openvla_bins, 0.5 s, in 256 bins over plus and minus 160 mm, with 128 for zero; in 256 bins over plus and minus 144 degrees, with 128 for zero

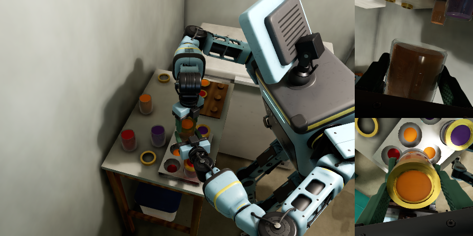R 37 23 1059, -2 67 74, 78 -46 43, 69. L 35 59 1106, -29 -56 77, -96 21 -20, 68. Base. Camera 1054, 1 -67 -74

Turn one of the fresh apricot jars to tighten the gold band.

127 129 128 127 162 165 134 128 128 128 128 128 128 146 128 128 128
